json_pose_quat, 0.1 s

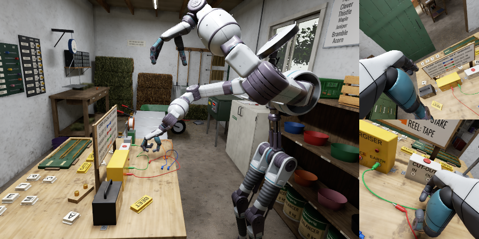R 741 -184 56, 5 19 -98, 97 -23 0, 11, tips 24 36 133, 26 81 135, 8 54 93. L 697 139 655, 0 0 -100, -100 0 0, 119, tips 21 14 152, 30 -130 154, 6 -130 154. Base. Camera 867 1074 643, -23 -94 -26, -97 23 6
{"right": {"position": [0.741, -0.184, 0.056], "rotation": [0.059, -0.781, -0.617, -0.076], "gripper": 0.011, "thumb": [0.024, 0.036, 0.133], "index": [0.026, 0.081, 0.135], "middle": [0.008, 0.054, 0.093]}, "left": {"position": [0.697, 0.139, 0.655], "rotation": [0.001, 0.707, -0.707, 0.002], "gripper": 0.119, "thumb": [0.021, 0.014, 0.152], "index": [0.030, -0.130, 0.154], "middle": [0.006, -0.130, 0.154]}, "base": [0.000, 0.000, 0.000]}

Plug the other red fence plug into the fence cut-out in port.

{"right": {"position": [0.742, -0.181, 0.054], "rotation": [0.059, -0.783, -0.615, -0.076], "index": [0.026, 0.081, 0.136], "middle": [0.008, 0.055, 0.092]}, "left": {"position": [0.698, 0.138, 0.655]}}
